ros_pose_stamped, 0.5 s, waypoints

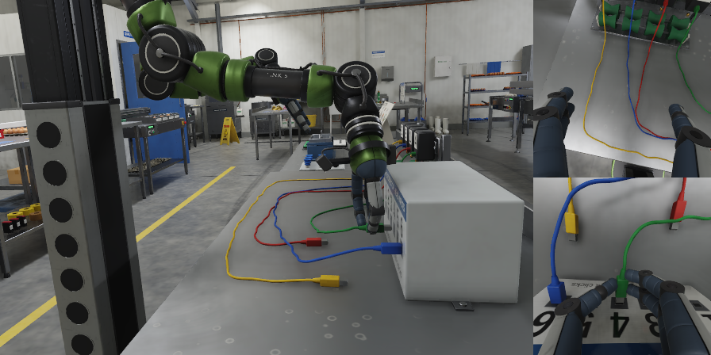R 607 -306 927, 4 6 -100, -18 98 6, 8, tips 0 -14 144, 12 12 146, -12 12 146. L 458 279 1047, 50 8 -87, 12 -99 -2, 126, tips 0 75 145, 12 -74 147, -12 -74 147. Base. Camera 555 -1018 1160, -17 96 -20, 99 16 -6
right_pose: {position: {x: 0.6075, y: -0.3058, z: 0.9267}, orientation: {x: -0.091, y: 0.995, z: 0.030, w: 0.021}}
right_gripper: {position: 0.0082}
right_thumb: {thumb_x: 0.0000, thumb_y: -0.0138, thumb_z: 0.1440}
right_index: {index_x: 0.0115, index_y: 0.0116, index_z: 0.1458}
right_middle: {middle_x: -0.0115, middle_y: 0.0115, middle_z: 0.1463}
left_pose: {position: {x: 0.4575, y: 0.2792, z: 1.0473}, orientation: {x: -0.964, y: -0.055, z: -0.258, w: 0.024}}
left_gripper: {position: 0.1261}
left_thumb: {thumb_x: 0.0000, thumb_y: 0.0752, thumb_z: 0.1454}
left_index: {index_x: 0.0115, index_y: -0.0741, index_z: 0.1465}
left_middle: {middle_x: -0.0115, middle_y: -0.0741, middle_z: 0.1465}
base: {forward: 0.0000, left: 0.0000, turn_left: 0.000}

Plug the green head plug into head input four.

right_pose: {position: {x: 0.6150, y: -0.3061, z: 0.9250}, orientation: {x: -0.095, y: 0.994, z: 0.045, w: 0.018}}
right_gripper: {position: 0.0000}
right_thumb: {thumb_x: 0.0000, thumb_y: 0.0045, thumb_z: 0.1358}
right_index: {index_x: 0.0115, index_y: -0.0054, index_z: 0.1380}
right_middle: {middle_x: -0.0115, middle_y: -0.0073, middle_z: 0.1373}
left_pose: {position: {x: 0.4579, y: 0.2794, z: 1.0471}, orientation: {x: -0.964, y: -0.055, z: -0.258, w: 0.024}}
base: {forward: 0.0001, left: 0.0000, turn_left: 0.000}
